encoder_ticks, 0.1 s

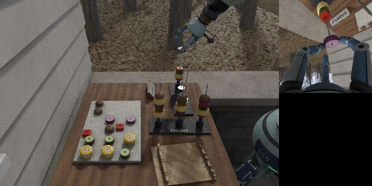R joints 83 12 107 45 40 -105, 149 -527 249, 37 -38 -85, 92 -1 40, 47, tips 0 -9 146, 40 24 147, -33 19 147. Torso joints 211. Base. Camera 724 314 656, -31 -76 -57, -92 38 -1
2989,2184,3271,2563,2505,848,47,0,-9,146,40,24,147,-33,19,147,211,0,0,2048

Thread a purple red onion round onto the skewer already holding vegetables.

2988,2188,3276,2571,2497,839,43,0,-8,146,37,22,147,-33,19,147,211,0,0,2048
